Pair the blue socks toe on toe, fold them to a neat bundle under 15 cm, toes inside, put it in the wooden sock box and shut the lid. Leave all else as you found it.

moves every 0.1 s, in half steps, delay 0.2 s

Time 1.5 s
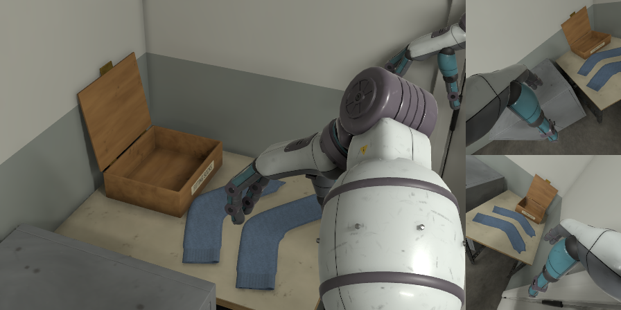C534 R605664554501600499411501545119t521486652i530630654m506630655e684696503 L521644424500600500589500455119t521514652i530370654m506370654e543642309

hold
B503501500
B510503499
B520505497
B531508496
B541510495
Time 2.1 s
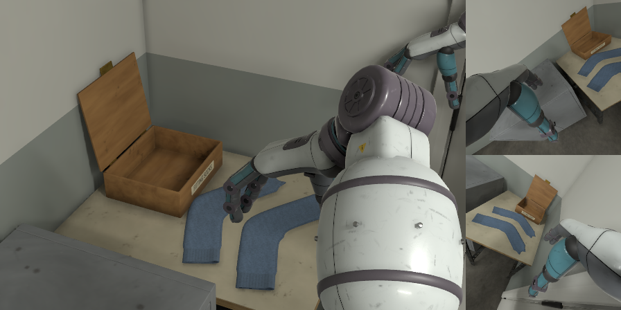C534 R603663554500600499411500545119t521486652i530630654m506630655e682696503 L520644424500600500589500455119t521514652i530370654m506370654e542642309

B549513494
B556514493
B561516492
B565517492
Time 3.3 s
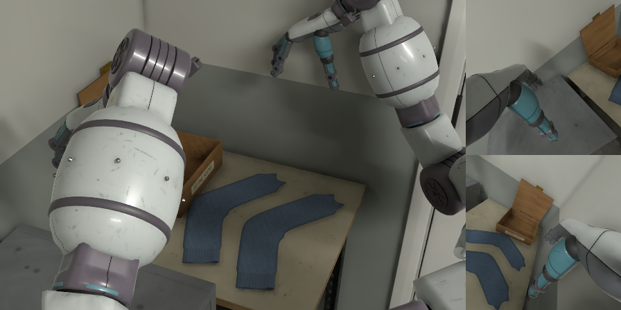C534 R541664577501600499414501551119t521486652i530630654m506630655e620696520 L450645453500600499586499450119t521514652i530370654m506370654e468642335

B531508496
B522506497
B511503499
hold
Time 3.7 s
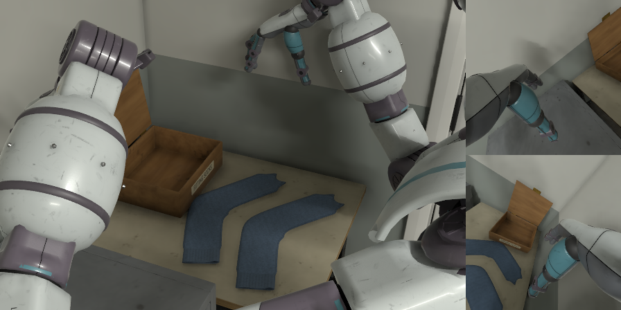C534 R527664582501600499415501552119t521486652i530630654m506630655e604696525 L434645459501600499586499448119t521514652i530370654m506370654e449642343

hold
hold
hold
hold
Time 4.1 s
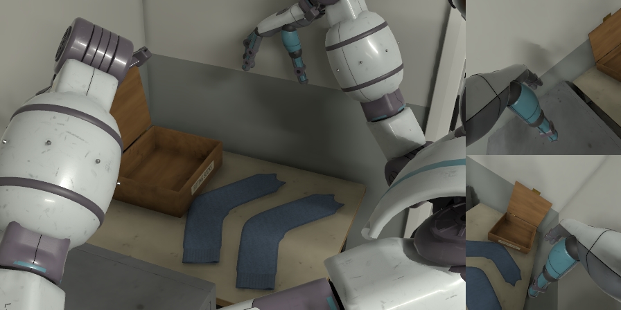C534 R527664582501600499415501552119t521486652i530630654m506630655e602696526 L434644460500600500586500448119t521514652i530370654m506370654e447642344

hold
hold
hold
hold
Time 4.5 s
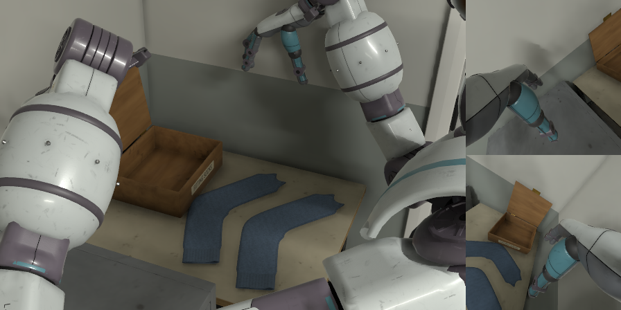C534 R527664583501600499415501552119t521486652i530630654m506630655e602696526 L433645460500600499586500448119t521514652i530370654m506370654e447642344

hold
R498512501500504500500t500502501i500498501m500498500e514504498 L511522515500512500500t500498501i500502501m500502500
R497522499500508500500t500505501i500495501m500494500e528508495 L527542531500524500500t500495501i500505501m500506500
R497534497501510502500t500508501i500492501m500491500e541510495 L538560540500530500500t500492501i500508501m500509500
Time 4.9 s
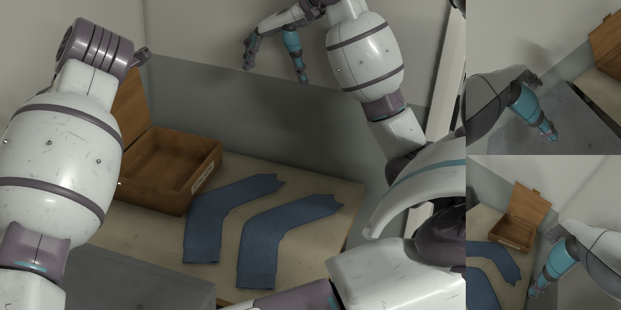C534 R527664583501600499415501552119t521486652i530629654m506630655e602696526 L434644460500600500585500448119t521513652i530371654m506370654e447642344

R497536497501510502500t500509501i500491500m500490500e534514487 L540560544500532500500t500491501i500509500m500510500
R499540496503510501500t500510500i500491500m500490500 L542566545502532499500t500490500i500509500m500510500
R495542497503510501500t500510500i500490500m500490500 L543566547502532499500t500490500i500510500m500510500
R495548497501510502500t500511500i500490500m500490500 L543574547502532499500t500489500i500510500m500511500
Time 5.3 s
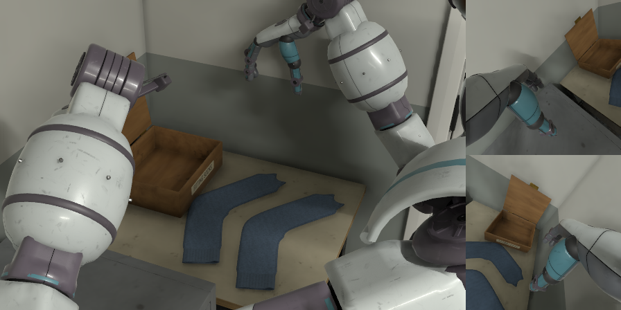C534 R526671582500600499419500558102t522497653i530618655m506619654e608698524 L442657468500600499572499430102t522503653i530382655m506381654e448648345

R495550497501510502500t500511500i500490500m500489500 L541572548502532499500t500489500i500510500m500511500
R497552497503510501500t500511500i500490500m500489500 L543574547502532499500t500489500i500510500m500511500
R497554497503510501500t500510500i500489500m500489500 L543572549502532499500t500490500i500511500m500510500
R497556497501508502500t500509500i500489500m500489500 L543574547502530499500t500491500i500511500m500510500
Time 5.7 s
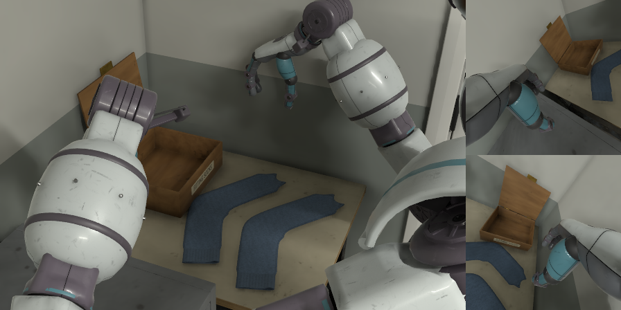C534 R525681582499600500423499564074t522510653i530605655m506606654e611703518 L450671478500600499554499416074t522489653i530395655m506395654e451655348

R497558497501508502500t500509500i500489500m500489500 L542574545502528499500t500491500i500511500m500511500
R497558497502510499500t500509500i500495500m500495500 L542576545502526499500t500491500i500511500m500511500e514530523
R497560497502508499500t500507500i500495500m500495500 L540576546502526499500t500491500i500506500m500511500
R495560497503508501500t500503500 L540574546502524499500t500490500i500506500m500505500
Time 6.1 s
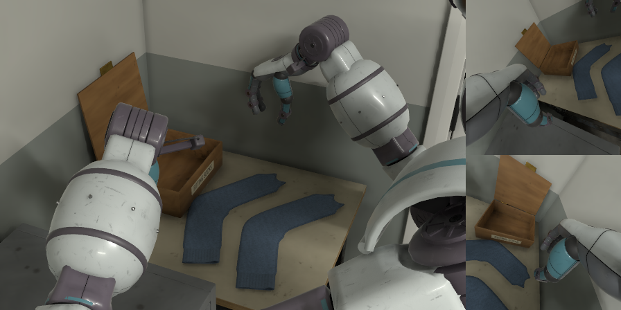C534 R525692581498600501428498569049t522522653i530591655m506591655e614708511 L460687488500600499534499406049t522478653i530409655m506409655e455663353

R497564497501508502500m500499500 L540576546502524499500t500499499i500504499
R497566497501508502500t501509498i500493498m500496499 L542576545502524499500t501489498i500511498m500505499
R497566499503506501500t500501500i500499500m500499500 L540576544500522500500t500499500i500501500m500501500
R495566497503506501500e505518458 L540576546501520502500t500496500i500501500m500502500
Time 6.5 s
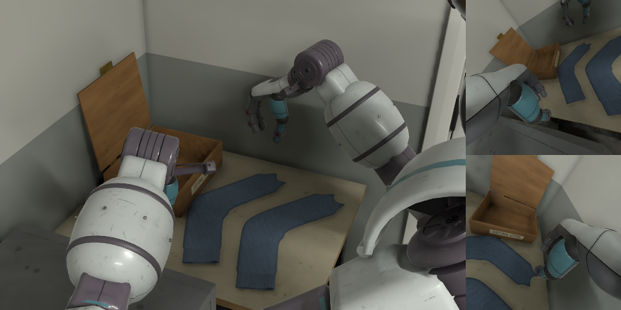C534 R524705580498600502432498573040t522527653i530588655m506589654e617712503 L468703497500600500517499401033t522470653i530417654m506416655e458669359

R496566495501506502500i500503501 L540574546503520501500t499502501i500496501m500499500
R497560497500506500500 L536568539502518499500m500499500
R497554497502506499500 L530560534502516499500
R497548499 L529552531502514499500
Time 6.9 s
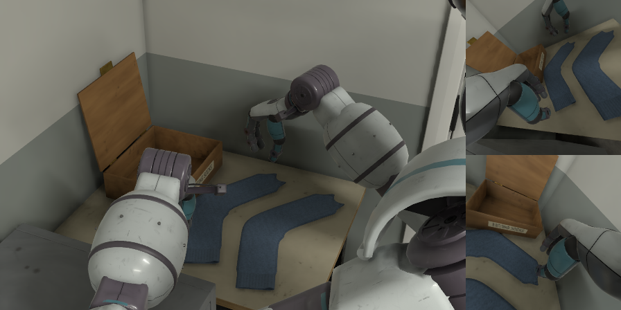C534 R523719580497600502435497576038t522528653i530587655m506587654e618716495 L477718507500600500502500400028t522466653i530418654m506418654e463675367

R499548496501504502500 L526546527502512499500e511510528
R499544498 L523542524500508500500
R497544499 L517542520500506500500
R498538501 L513538513
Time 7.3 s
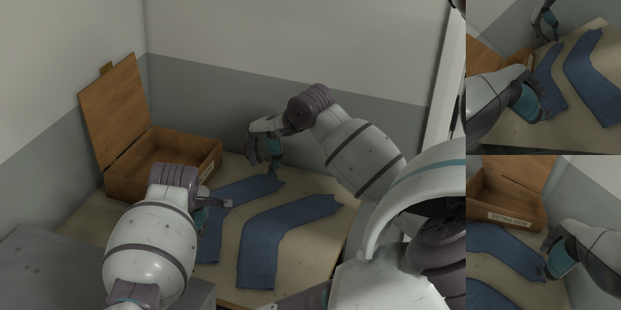C534 R523729579497600503438496578039t522528653i530587655m506587654e619718490 L482729513500600500492500400029t521467653i530417655m506417654e466679374

R500530500 L506528506
R500524500 L501524504
R499522498 L503524501
R499514498 L503516501
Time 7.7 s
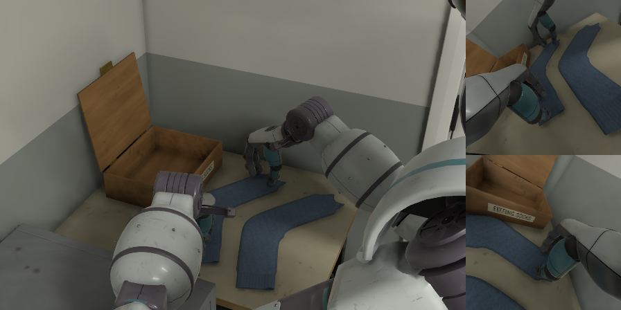C534 R522736580497600503438496578039t522528653i530587655m506587654e620719487 L485736516500600500490500400029t521467653i530417655m506417654e469681377

R500506500
hold
Lt501499500
Rt500502500i500497500m500498500 Lt501497500i500502500m500501500
Rt500506500i500494500m500495500 L501508502t501494500i500505500m500505500
Ri500494500 L499506504
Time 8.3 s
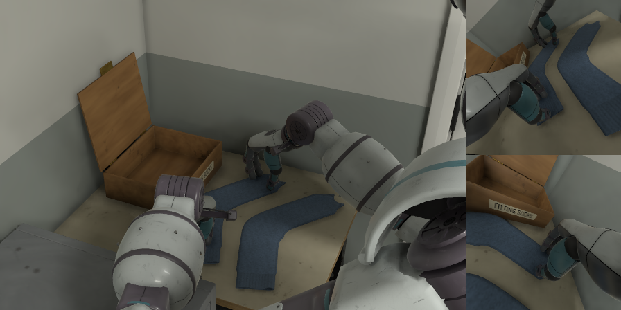C534 R522738579497600503438496578038t521529653i530587655m506587654e621719486 L485738516500600500490500400030t520467653i530418655m506417654e470682377

R499506503t500505500i500494500m500495500 Lt501494500i500505500m500505500
Rt500505500i500494500m500495500 L499506504t501494500i500505500m500505500
Ri500494500m500495500 L500506506t501494500i500505500m500505500
Rt500505500i500494500m500495500 Lt500494500i500506500m500505500
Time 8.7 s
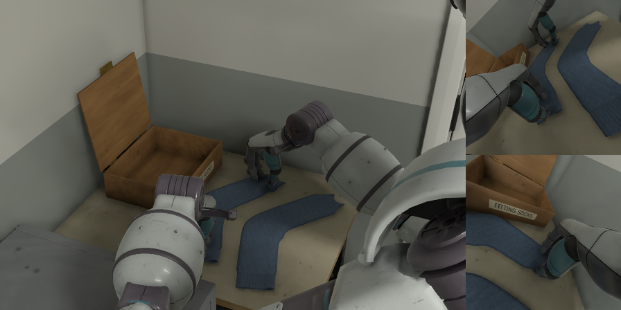C534 R523738579497600503438496578028t521533653i530581655m506582654e621719486 L485738516500600500490500400020t521463654i530422655m506422654e470682378

Rt500505500i500493500m500495500 L500508506t500494500i500506500m500505500
Rt500505500i500493500m500495500 L500508506t500494500i500506500m500505500
Rt500499500i500493499m500495500 Lt500493500i500506500m500505500
Ri500493499m500495500 L497508505t501493499i500506500m500505500
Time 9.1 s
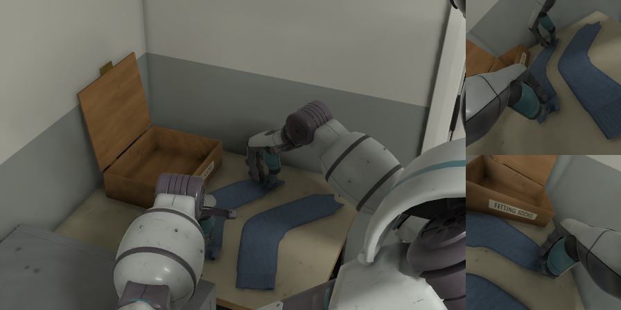C534 R523738579497600502438497578015t521538653i530573655m506576655e620719486 L485737517500600500490500400008t521457654i530429655m506428654e470682379

Ri500494500m500495500 L497508505t501492499i500507499m500505500
Ri500495500m500495500 L499508504t500497499m500505500
Ri500495499m500495500 Lt500495499m500501500
Rm500494500 Lt502482495i499512496m500504498
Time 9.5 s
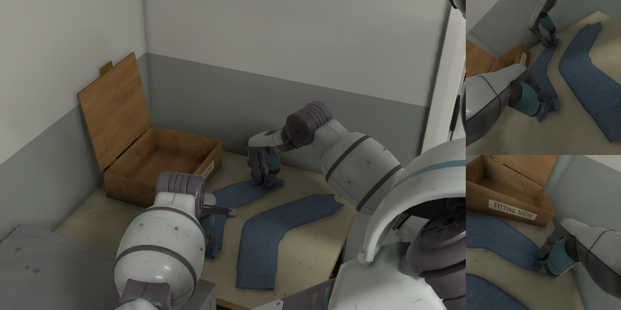C534 R522738579497600503438496578007t521539653i530565655m506569655e621719486 L485737518500600500490500400000t521453654i530435656m506435655e470682380

Rm500494499 L498508501t503470489i499520492m501508496
Rt501507499i500496499m500498499 Lt505462483i498526488m501511494
Rt502520495i499488495m500496497
Rt503530489i499482491m501493495
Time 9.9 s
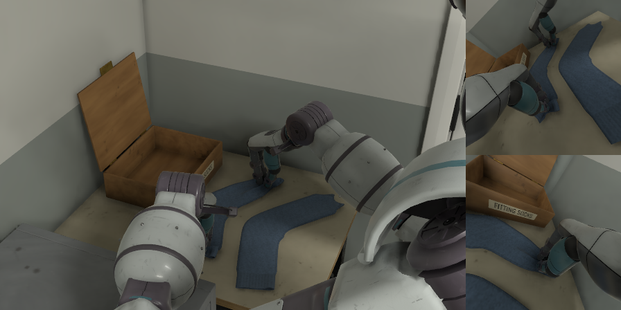C534 R522738579497600503438496578002t521539653i530560654m506562655e621719486 L485737518500600500490500400000t520452654i528436655m506437655e470682380

Rt504529488i499482491m501492495 Li498523489
hold
Rm500492496
R500500500 L500504500
R499486498t504528489 L502490499
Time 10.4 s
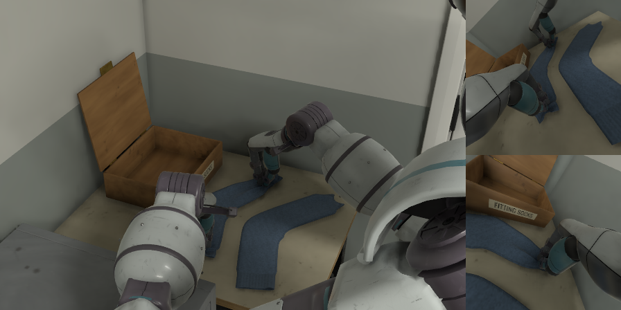C534 R522739579497600503438496578000t521546652i529558653m507560653e621719485 L485738519500600500490500400000t518451654i530440654m506436655e470682380

R501466496m501492496 L503470501
R503450495 L504452501
R506444492m501491496 L510444499
R511438490t505528488 L516438493
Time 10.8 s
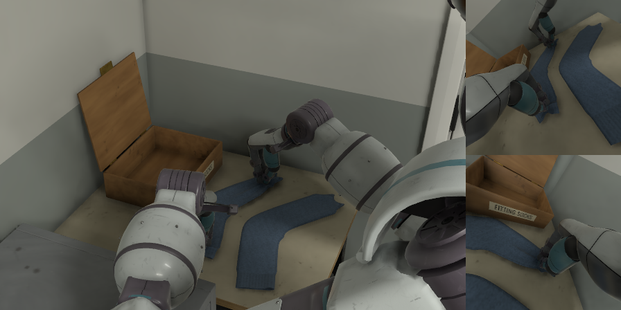C534 R522736579497600503438496578000t520547652i529558653m505560653e621719486 L485735519500600500490500400000t518451654i530440654m506436655e469681380

R517430488 L518430492e481476500
R519436487 L520436491e483476499
R517448488 L520448491
R512472492 L513470494
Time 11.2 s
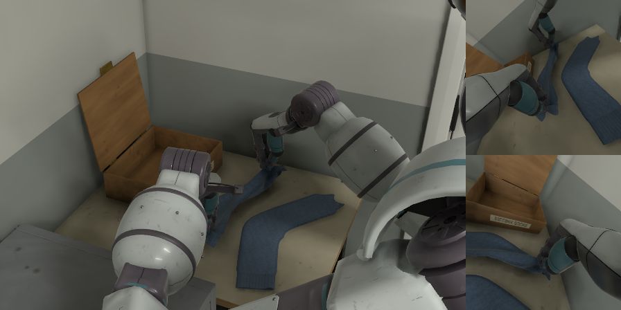C534 R525722577497600504438495579000t520548652i529559654m505559653e621718489 L488722518500600500490500400000t518451654i530440654m506436655e466677380

hold
hold
L500502500
R500500500
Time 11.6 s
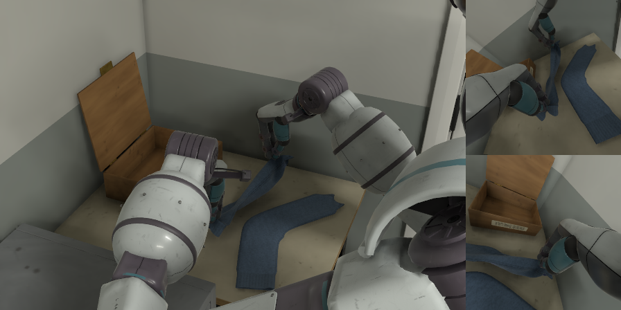C534 R527715575497600503438495578000t520548652i529559654m505558653e621717491 L491714516500600500490500400000t518451654i530440654m506436655e465675380

hold
hold
hold
hold
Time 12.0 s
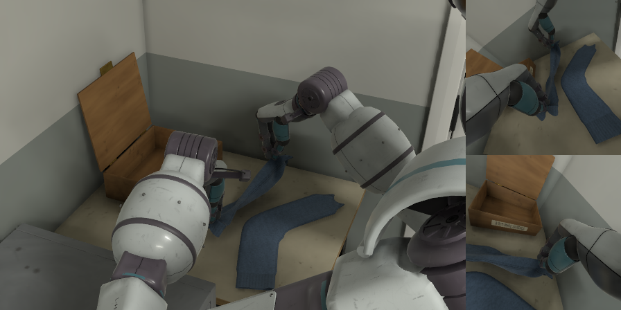C534 R527715575497600503438496578000t520548652i529559654m505558653e621717491 L491714516500600500490500400000t518451654i530440654m506436655e465675380

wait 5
R528494489500506500500 L519494487500504500500
R557490475500510500500 L537490473500510500500
R572494464500510500500 L551494462501510502500
R570508462500506500500 L552508460500506500500
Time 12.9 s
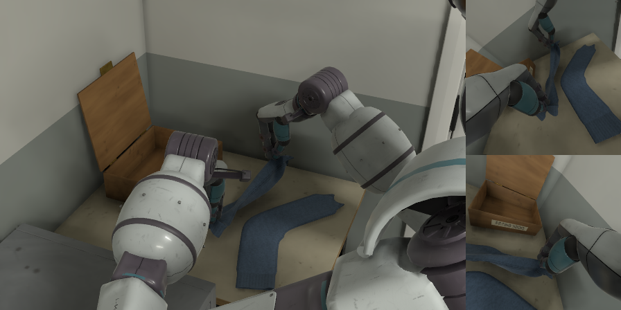C534 R529715574497600503439496579000t520548652i529559654m505558653e622718490 L492714516500600500489500401000t518451654i530440654m506436655e465675379

R553534470 L546534466500504500500
R537556477499502498500 L534554476
R529562480e533510445 L529562480
R529554480 L529554480
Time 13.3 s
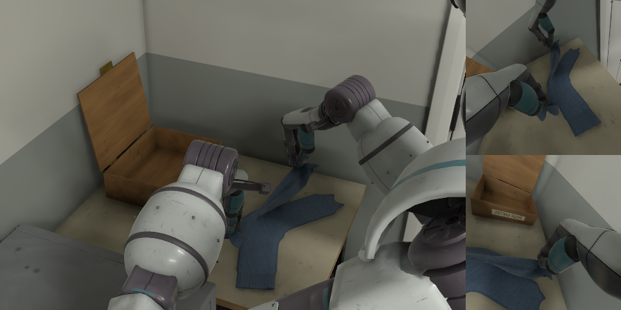C534 R542717567497600504443495582000t520548652i529559654m505558653e633720480 L502716508500600501484501401000t518451654i530440654m506436655e466678374

R531546479 L531544479e515520480
R531540479 L531538479
R526534483 L526534483
R519530487 L519528487
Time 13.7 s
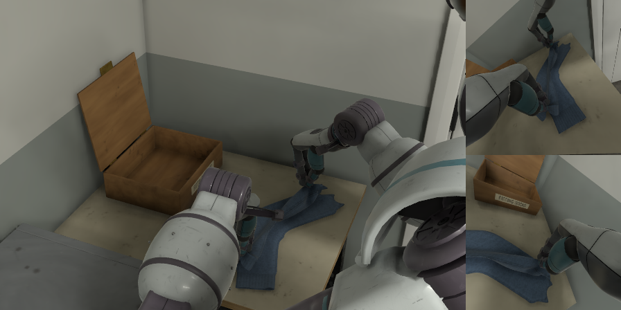C534 R549728563498600503444496583000t520548652i529559654m505558653e640721469 L508728504500600500484500401000t518451654i530440654m506436655e470684369

R513524489e529496484 L516522491
R513522489i499480490e535492493 L514522491
R511514494e527492498 L510516492
R504504499
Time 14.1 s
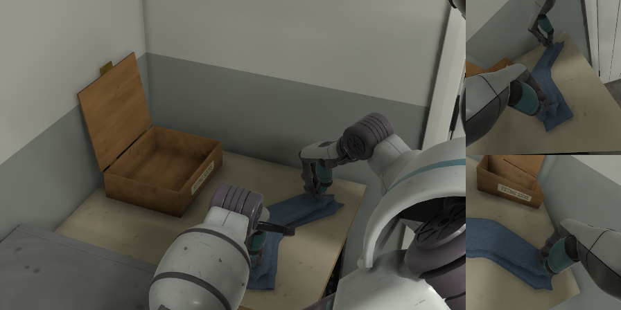C534 R553734560498600503444496583000t520549652i529559654m505555652e646721463 L513733501500600500484500401000t518451654i530440654m506436655e473687367

hold
hold
hold
hold
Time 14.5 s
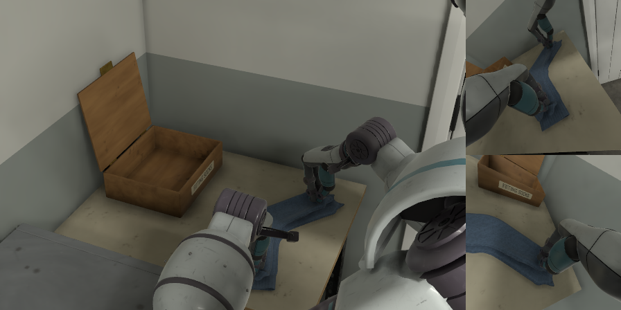C534 R554736559498600503444496583000t520549652i530559654m505555652e649719463 L514735500500600500484500401000t518451654i530440654m506436655e474688366

R500496500t504522491i499485493m501499499 L500496500t506470487i499517492m500508495
R500490500t502502499i500506501m500515503 L500490500t504493496i500495501m500493499
R500476500t501478502i501530503m498535505 L498476501t503515500i500477501m500483500
R502464499t502472502i501533501m498538502 L501464502t503527501i500473501m501479500
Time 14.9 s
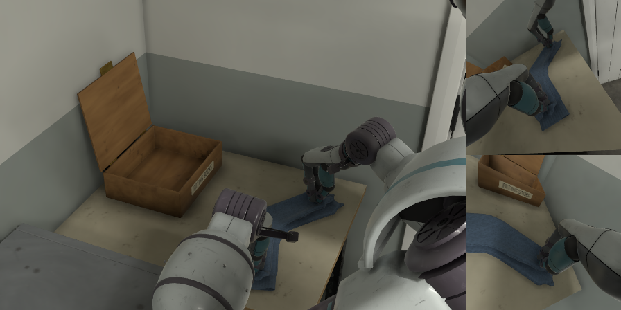C534 R554736559498600503444496583000t520549652i529559654m506556652e649719463 L514735500500600500484500401000t518450654i530440654m506435655e473688366

R512462498497496499500t501473502m501525500 L504454518499506498500t502529501i500477500m500484500
R527470493494490494500t500486500i500514498m502511499 L510456537499512498500t500515500i500486499m500487500
R549482490490480489500 L516466568500522500500
R565494487487474485500 L524480593500530500500
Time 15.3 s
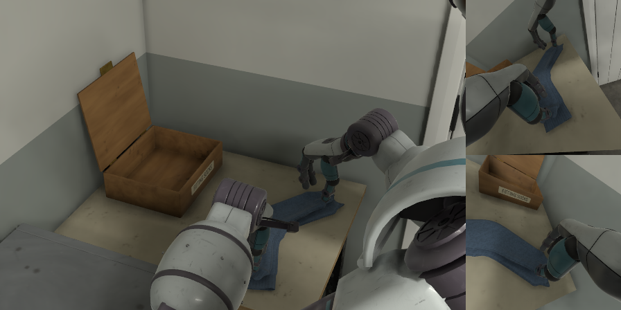C534 R555729559498600503443496582049t522524654i529591656m504594655e649719466 L514729501500600500482500402039t521473654i530413655m506414654e472686368

R577500485484472484500 L525488608500536500500
R579500483484472484500 L526496605500536500500
R576502481484470484500 L524508599500536500500
R573502480484472482500e559464525 L522520594500536500500
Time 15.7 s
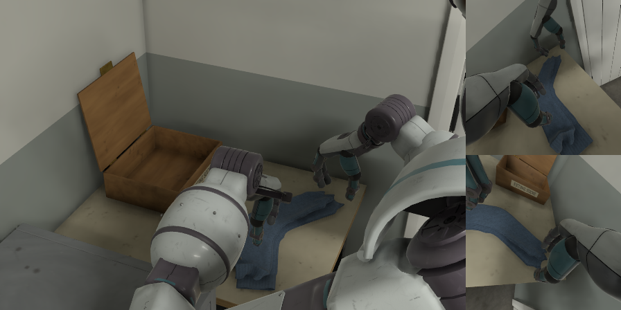C534 R568727555508600496430508571059t521518653i530598654m506598655e662713473 L519723518500600500463500407050t521478653i530407654m506407654e471680388

R568504482484474484500 L518530582503530501500
R561504486487478485500 L516536568503522501500
R543504490491484490500 L510540543502512499500
R527502493494490494500 L505538522
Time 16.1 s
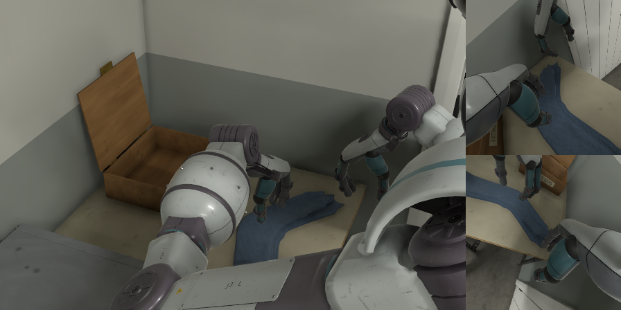C534 R583727551520597489420523555059t521518653i530598654m506598655e675705477 L524727538500600499441500419051t521478653i530407654m506407654e477675410

R516502493494494496500 L500540506
R510500497497496497500 L499534503
R504500499 L501522502
L501508502501500502500
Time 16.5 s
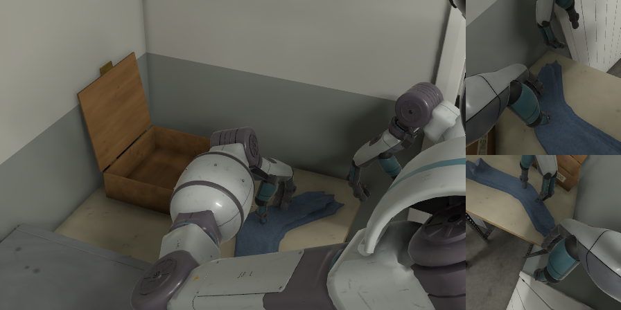C534 R590728549527595486416530546059t521518653i530598654m506598655e680701479 L525735544501600500436500423051t521478653i530407654m506407654e483677416

hold
R501502502
Lt500499500
Lm500499501
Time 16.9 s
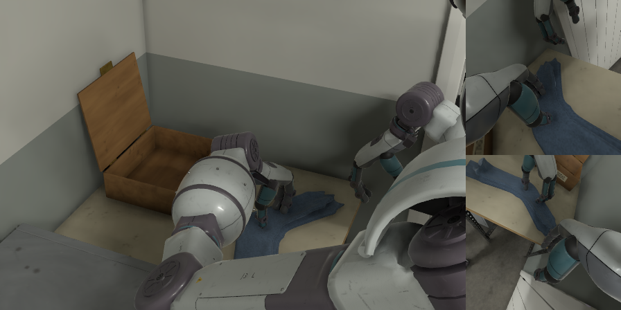C534 R591728549527595486416531545059t521518653i530598654m506598655e681701479 L525737544500600500436500423051t521478653i530407654m506407654e484677416

hold
Lt500495500i500502501m500502501
Lt500494500i500504500m500505500
Lt500494500i500505500m500506500
Lt500495500i500506500m500506500
Lt500495500i500505500m500505500
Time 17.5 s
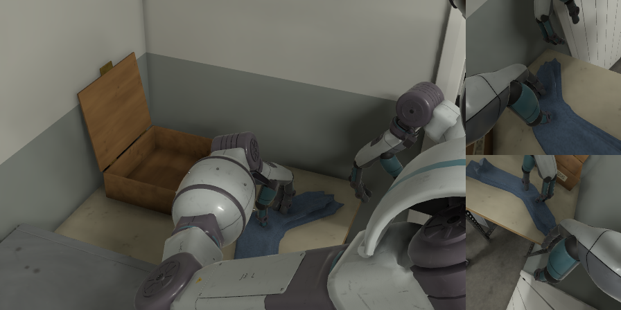C534 R591728549527595486416531545059t521518653i530598654m506598655e681701479 L525737544500600500436500423044t521474654i530409655m506410655e484677416

Lt500495500i500505500m500506500
Lt500495500i500506500m500506500
Lt500494500i500505500m500506500
Lt500494500i500506500m500506500
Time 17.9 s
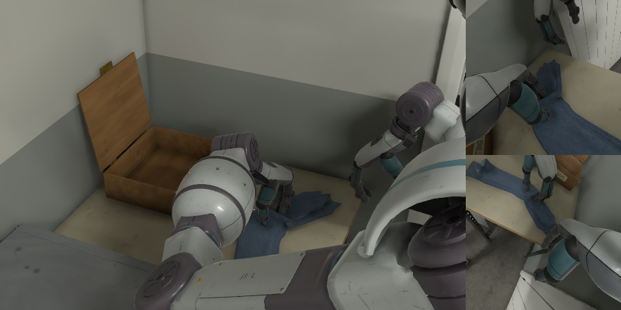C534 R591728549527595486416531545059t521518653i530598654m506598655e681701479 L525737544500600500436500423034t521470654i529415655m506417655e484677416

Lt500494500i500506500m500506500
Lt500493500i500506500m500506500
Lt500493500i500506500m500506500
Lt501492499i500506499m500506499
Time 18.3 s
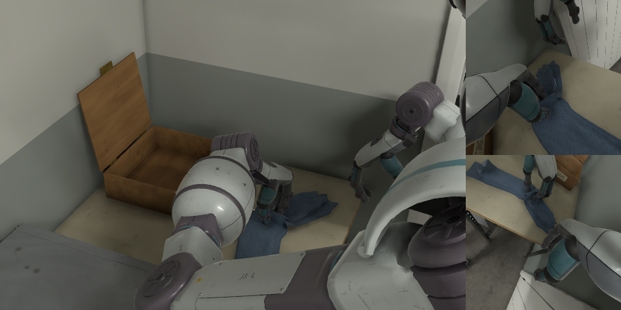C534 R591728549527595486416531545059t521518653i530598654m506598655e681701479 L525737544500600500436500423021t521465654i529423655m506425655e484677416

Lt501492499i500506499m500506499
Lt500493499i500506500m500506500
L499506498t500494499
Lt500499500i500505500m500505500
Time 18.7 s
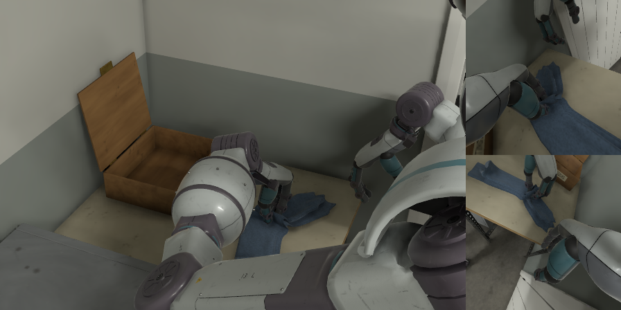C534 R591728549527595486416531545059t521518653i530598654m506598655e681701479 L525737544500600500436500423006t521457654i529429654m506432654e484677416

Li500507499m500507499
Li500507499m500506499
Lt500493498m500503498
Lt502479494i500511496m501506497
